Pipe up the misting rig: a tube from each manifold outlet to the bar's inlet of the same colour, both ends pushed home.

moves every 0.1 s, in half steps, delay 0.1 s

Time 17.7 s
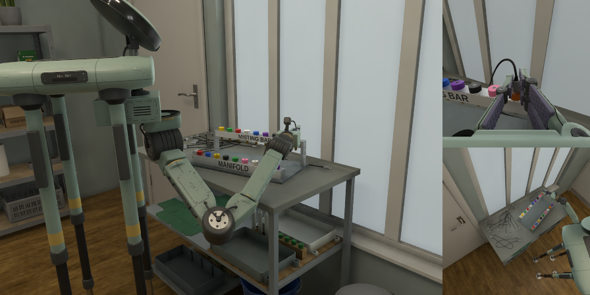C516 R571590610540499592592498460011e492633496

R500500500
hold
hold
hold
R491490477
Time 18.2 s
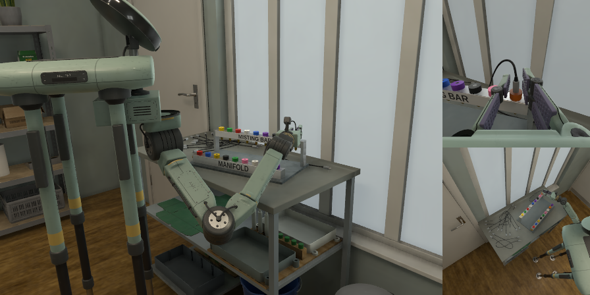C516 R571589610540498592592498460024e492632495

R481474458498500500500
R486438464485496501500
R498408483467490500500
R517402498449482498500
R532414504437476497500
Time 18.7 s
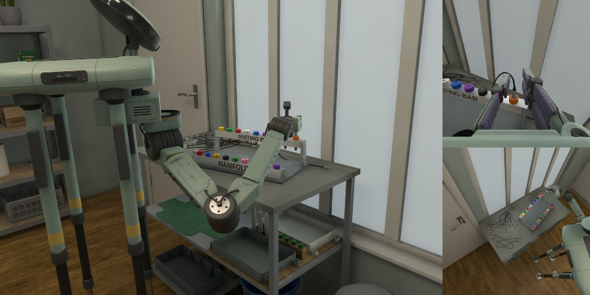C516 R570575603536513592593492465024e496618488

R548436508427468494500
R555468511426464492500
R561500511426458492500
R562532509425454494500
R558558506430452493500
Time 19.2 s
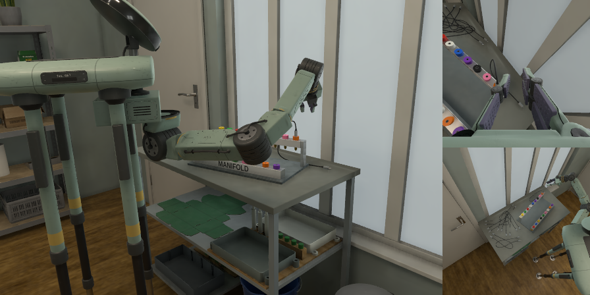C516 R583565606509569572597477509024e520572504

R552574505432452493500
R547588503432450493500
R542598504433448496500
R541606502437448497500
R539612499441450498500
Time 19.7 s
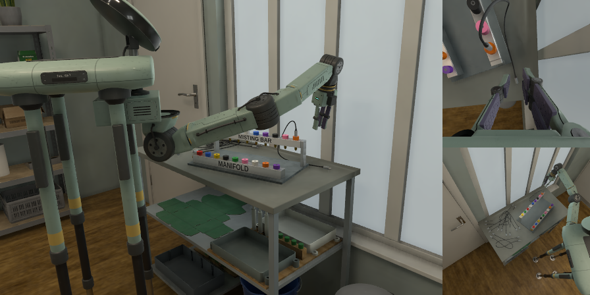C516 R596588607489598514575499566024e532556550

R532610497452458501500
R523600497465470500500
R516580496480484499500
R507554498
R503532497
